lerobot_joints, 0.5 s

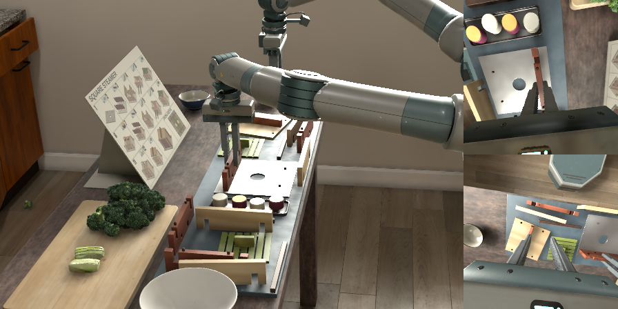R joints 118 41 -112 91 -70 87 -135, 644 -284 165, 0 0 -100, 0 100 0, 50. L joints 101 6 -105 62 106 -83 -36, 722 0 63, -1 1 -100, 100 0 -1, 12. Torso joints 620. Base. Camera 303 1793 976, 20 -88 -44, -98 -20 -5
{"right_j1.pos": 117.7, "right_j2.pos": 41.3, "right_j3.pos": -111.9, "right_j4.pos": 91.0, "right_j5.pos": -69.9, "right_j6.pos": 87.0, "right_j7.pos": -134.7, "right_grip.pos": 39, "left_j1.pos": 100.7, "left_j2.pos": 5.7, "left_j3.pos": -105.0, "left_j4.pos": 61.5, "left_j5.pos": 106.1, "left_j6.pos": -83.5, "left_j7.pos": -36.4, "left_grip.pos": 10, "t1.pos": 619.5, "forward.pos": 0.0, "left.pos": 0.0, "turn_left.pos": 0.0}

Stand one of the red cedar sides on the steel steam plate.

{"right_j1.pos": 117.7, "right_j2.pos": 41.3, "right_j3.pos": -111.9, "right_j4.pos": 91.0, "right_j5.pos": -69.9, "right_j6.pos": 87.0, "right_j7.pos": -134.7, "right_grip.pos": 39, "left_j1.pos": 100.7, "left_j2.pos": 5.6, "left_j3.pos": -105.0, "left_j4.pos": 61.5, "left_j5.pos": 106.1, "left_j6.pos": -83.6, "left_j7.pos": -36.4, "left_grip.pos": 17, "t1.pos": 619.5, "forward.pos": 0.0, "left.pos": -0.1, "turn_left.pos": 0.0}
